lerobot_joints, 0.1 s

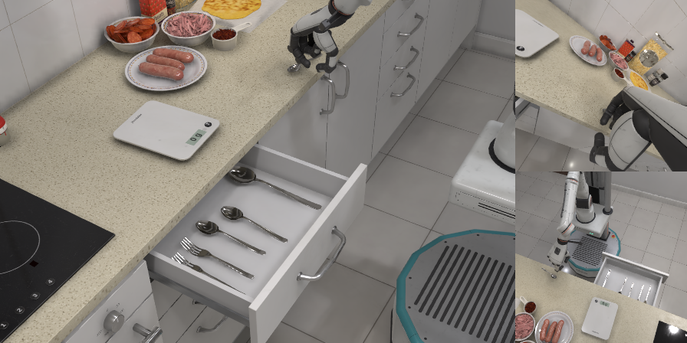R joints -15 2 111 -35 47 26, 602 106 957, -8 -2 -100, 98 -17 -8, 9, tips 24 44 154, 25 87 156, 9 62 104, -14 57 93, -30 56 84. Torso joints 409. Camera -112 1458 1941, 42 -63 -66, -85 -53 -3
{"j1.pos": -14.8, "j2.pos": 1.7, "j3.pos": 111.1, "j4.pos": -35.3, "j5.pos": 46.6, "j6.pos": 26.1, "grip.pos": 7, "thumb_x.pos": 24.4, "thumb_y.pos": 44.3, "thumb_z.pos": 154.0, "index_x.pos": 25.1, "index_y.pos": 87.3, "index_z.pos": 156.2, "middle_x.pos": 8.7, "middle_y.pos": 61.9, "middle_z.pos": 104.2, "ring_x.pos": -14.1, "ring_y.pos": 57.0, "ring_z.pos": 92.7, "little_x.pos": -30.5, "little_y.pos": 55.8, "little_z.pos": 83.8, "t1.pos": 409.1}

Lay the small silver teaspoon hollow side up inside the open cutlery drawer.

{"j1.pos": -6.8, "j2.pos": 3.6, "j3.pos": 109.7, "j4.pos": -25.1, "j5.pos": 39.8, "j6.pos": 17.2, "grip.pos": 7, "thumb_x.pos": 24.4, "thumb_y.pos": 44.9, "thumb_z.pos": 154.9, "index_x.pos": 25.1, "index_y.pos": 88.8, "index_z.pos": 156.8, "middle_x.pos": 8.7, "middle_y.pos": 61.6, "middle_z.pos": 105.9, "ring_x.pos": -14.1, "ring_y.pos": 57.0, "ring_z.pos": 93.7, "little_x.pos": -29.6, "little_y.pos": 55.8, "little_z.pos": 84.5, "t1.pos": 409.1}
